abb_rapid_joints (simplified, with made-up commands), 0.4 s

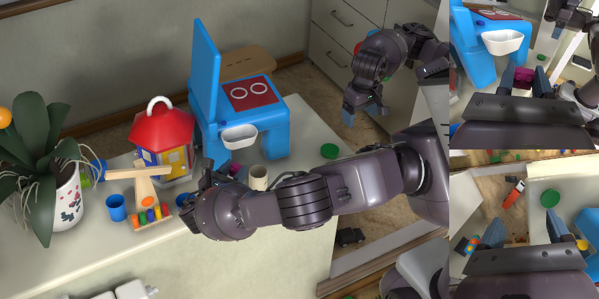R joints 126 23 -57 117 -82 108 -63, 462 116 1006, 0 0 -100, -9 100 0, 75. L joints 94 147 -107 113 28 84 -132, 429 526 1018, 52 -85 -1, -85 -52 -1, 33. Torso joints 77. Camera -467 952 2064, 65 -29 -70, -44 -90 -4
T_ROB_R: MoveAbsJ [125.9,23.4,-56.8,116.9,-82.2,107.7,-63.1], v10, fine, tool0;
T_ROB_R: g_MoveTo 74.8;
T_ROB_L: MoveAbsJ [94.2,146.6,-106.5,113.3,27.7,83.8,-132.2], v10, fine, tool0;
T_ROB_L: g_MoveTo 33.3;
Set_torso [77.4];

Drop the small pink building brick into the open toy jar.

T_ROB_R: MoveAbsJ [125.7,23.4,-56.9,116.9,-82.2,107.7,-63.1], v10, fine, tool0;
T_ROB_L: MoveAbsJ [94.0,145.8,-112.8,117.9,30.4,80.8,-140.7], v100, fine, tool0;
T_ROB_L: g_MoveTo 23.6;
